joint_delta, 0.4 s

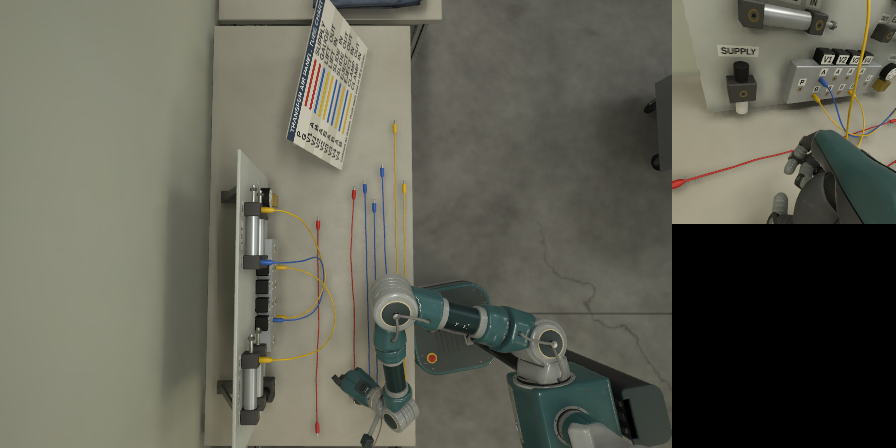R joints 101 28 -120 120 -131 84 -19, 515 -48 101, 28 28 -92, 61 -79 -5, 12, tips 17 28 106, 18 66 108, 7 44 74, -10 40 66, -22 39 60. Torso joints 726. Camera 467 -437 1320, -1 -7 -100, -98 18 0

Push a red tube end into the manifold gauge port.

R476445487394433352367501t500500500i500500500m500500499r500500500l500500500 T497
